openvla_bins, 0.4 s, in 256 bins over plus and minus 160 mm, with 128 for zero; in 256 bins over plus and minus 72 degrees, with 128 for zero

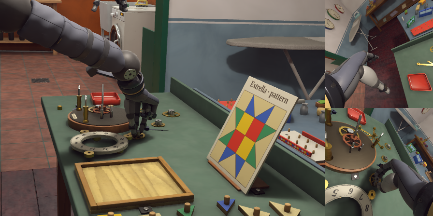R -71 57 1249, -4 96 29, 38 -25 89, 14, tips 14 32 124, 25 60 126, 6 61 125, -10 42 56, -22 42 51. L -181 -344 1589, -5 96 28, -83 12 -55, 96, tips 15 12 123, 21 -106 124, 4 -106 125, -13 -107 122, -28 -104 102. Base. Camera 1230, 5 -96 -28

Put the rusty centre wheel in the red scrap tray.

107 79 140 128 134 130 73 129 124 128 127 133 128 128 132 128 128 126 134 129 126 133 128 128 128 128 128 128 255 128 128 128 128 128 128 128 128 128 128 128 128 128 128 128 128 128 128
